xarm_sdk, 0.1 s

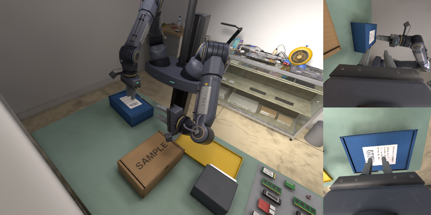R 504 6 934, 0 0 -100, -17 -98 0, 28. L 542 221 973, -17 -96 -22, -4 -21 98, 40. Base. Camera 958 497 1405, -66 -42 -63, -60 80 10
right.set_servo_cartesian([504.4, 6.0, 933.9, -180.0, -0.3, -10.0])
right.set_gripper_position(216)
left.set_servo_cartesian([542.0, 220.9, 972.9, 102.5, 0.1, -10.0])
left.set_gripper_position(309)
base.move(0.0, 0.0, 0.0)

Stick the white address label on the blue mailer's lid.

right.set_servo_cartesian([497.5, -32.9, 976.3, -180.0, -0.2, -9.9])
right.set_gripper_position(525)
left.set_servo_cartesian([541.1, 220.3, 973.3, 102.6, 0.1, -10.1])
base.move(-0.2, 0.0, 0.0)
